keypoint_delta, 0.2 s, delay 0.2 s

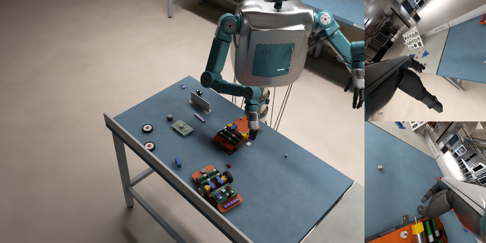R 346 1302 1245, -1 100 -2, -4 -2 -100, 4, tips 16 33 123, 17 60 123, 6 43 73. L 772 1062 1261, 0 100 0, -4 0 100, 96, tips 15 12 123, 21 -106 124, 4 -106 125. Base. Camera 1389, 0 69 72, 100 0 0

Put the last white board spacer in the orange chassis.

R563508475495500507512499492t499495502i498507502m500500502 L500500500 B500500500
